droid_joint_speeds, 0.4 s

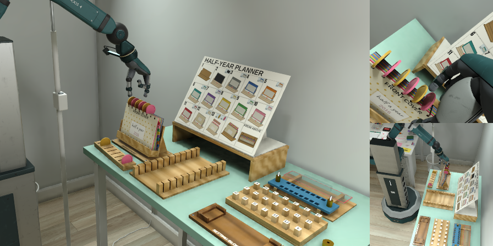R joints 102 26 99 27 -13, -55 -563 235, -11 16 -98, -3 -99 -15, 34, tips 15 13 124, 16 81 125, 7 43 73. Torso joints 674. Base. Camera -1163 162 603, 71 -62 -34, -64 -76 5

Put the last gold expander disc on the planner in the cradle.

[-0.11, -0.25, 0.76, -0.70, 0.20, 0.64, 0.000, 0.000, 0.000, 0.000, 0.000, 0.000, 0.000, 0.000, 0.004, 0.000, 0.000, 0.000, 0.000]
